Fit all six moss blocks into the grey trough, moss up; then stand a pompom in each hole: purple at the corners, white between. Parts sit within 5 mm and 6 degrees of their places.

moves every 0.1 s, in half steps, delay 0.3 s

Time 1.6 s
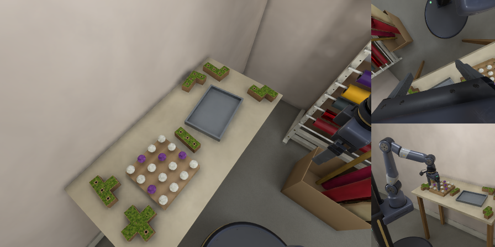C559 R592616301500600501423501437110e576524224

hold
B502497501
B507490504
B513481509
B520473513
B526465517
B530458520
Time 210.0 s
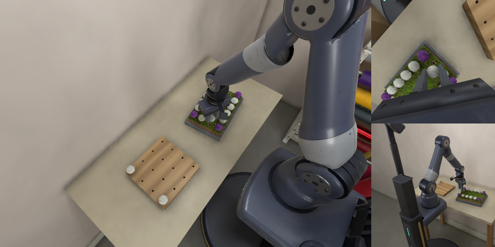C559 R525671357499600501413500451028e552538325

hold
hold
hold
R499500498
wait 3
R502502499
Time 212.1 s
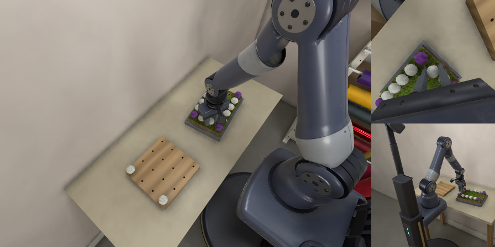C559 R525676357499600501413500451028e549542329

R502506499501500502510
hold
hold
hold
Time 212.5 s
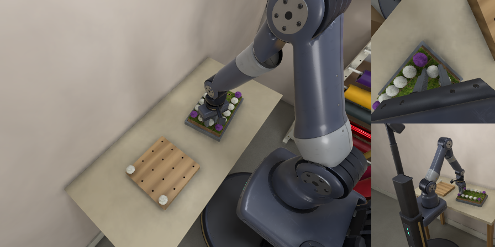C559 R525679357499600501413500451028e548543330

R502500499
hold
hold
hold
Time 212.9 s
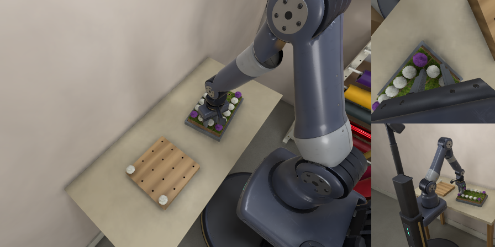C559 R525679357499600501413499451038e548543330

R500482500
R500464500499502498500
R501454497
R496454495500500500503
R477468483
R452480469
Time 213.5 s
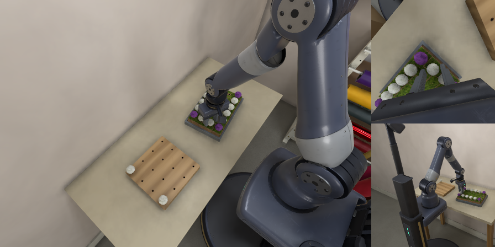C559 R525675357499600501412500452038e550541328

R426490451
R407496439
R395498431
R388498424
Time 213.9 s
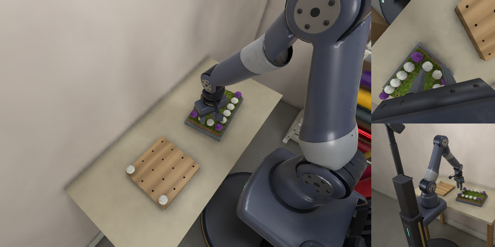C559 R519668354499600501412500452041e551537321

R388500424
R387500427
R387500427
R386500425
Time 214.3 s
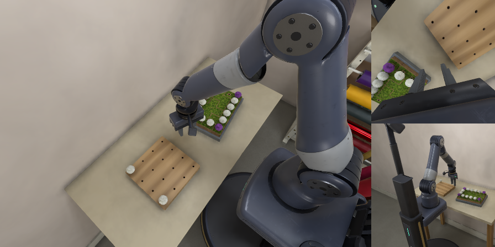C559 R496667339500600501412500452041e539540313

R389500426
R392502427
R403510436
R422520450
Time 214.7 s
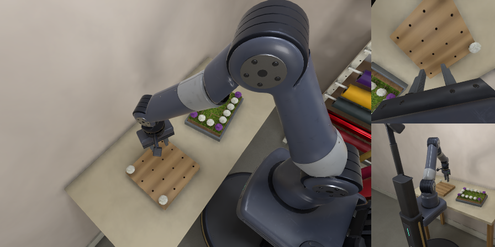C559 R471667323500600501412500452041e527547305

R452528469
R477532483
R493522494
R500510500
